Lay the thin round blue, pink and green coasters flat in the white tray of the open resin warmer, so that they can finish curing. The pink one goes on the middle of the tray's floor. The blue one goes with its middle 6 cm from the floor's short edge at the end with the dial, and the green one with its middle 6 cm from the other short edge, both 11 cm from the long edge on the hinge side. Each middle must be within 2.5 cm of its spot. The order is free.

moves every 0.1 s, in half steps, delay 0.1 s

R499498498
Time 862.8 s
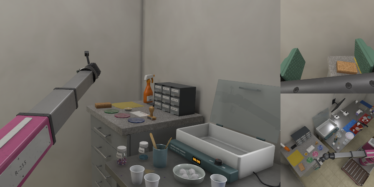C510 R417526609460507592586470540094e433528540

R503502503496500498500
R511508509487500498500
R521516518478500496500
R529526525469502495500
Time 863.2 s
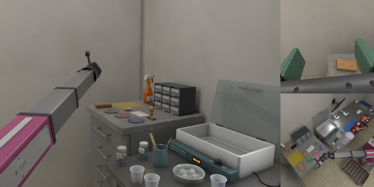C510 R418527610460512591586471542094e434527540

R535532528464502495500
R536536529461504494500
R538536528461504494500
R538540528462504493500
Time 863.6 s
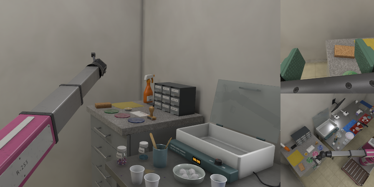C510 R425534616463536586586479546094e439523548

R542544530461504492500
R543550531461506492500
R545554533461508492500
R546562532462508493500
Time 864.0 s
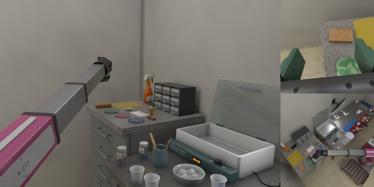C510 R434544622468559574587488548094e445520560

R549570535462506490500
R549578535462506490500
R545586533462508490500
R539594527462510490500
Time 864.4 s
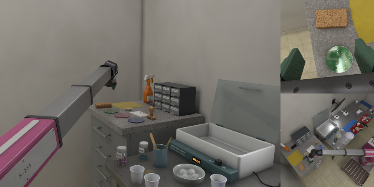C510 R443557628474576559588494546094e451524574

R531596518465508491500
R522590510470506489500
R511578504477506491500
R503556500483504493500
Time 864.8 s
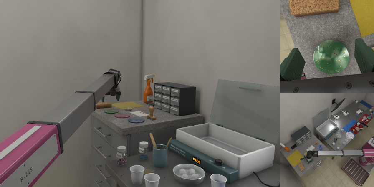C510 R450576632482590540591499542094e454536587

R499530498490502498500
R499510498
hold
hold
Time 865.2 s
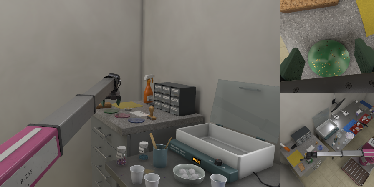C510 R451585632485593533592501540094e453542591

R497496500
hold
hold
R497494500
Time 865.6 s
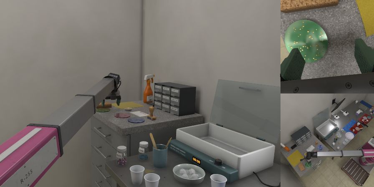C510 R451584632485593533592500540094e453542591

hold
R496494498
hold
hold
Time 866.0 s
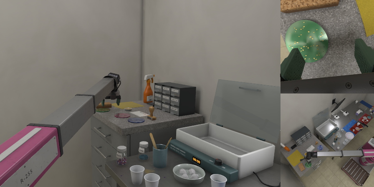C510 R451584632485593533592500540094e453542591

hold
R493500495495502497500
R488502486489504494500
R480504477481504490500
R478506472475506490500
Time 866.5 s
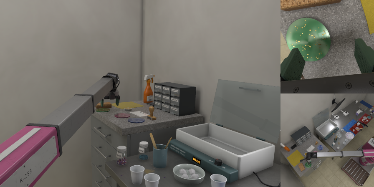C510 R449585631488595529592500539094e451541591

R474508470472506490500
R474508467471508488500
R475506471475506490500
R479504476479504491500
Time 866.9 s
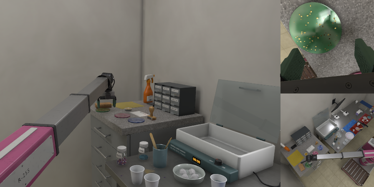C510 R444587624496599510594500534094e444541594

R486502483485504495500
R489500488489502496500
R495500494493502498500
hold
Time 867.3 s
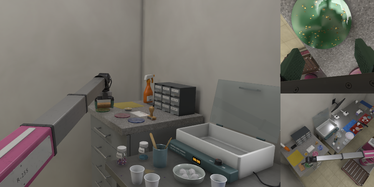C510 R442588621500600501595500532094e439542596

hold
hold
R496498498
R497504497
R497508497
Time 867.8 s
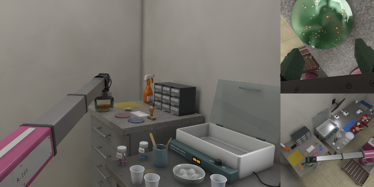C510 R441588621500600500595500532094e438542596

R499510498
R497508500
R497508500
R499510498
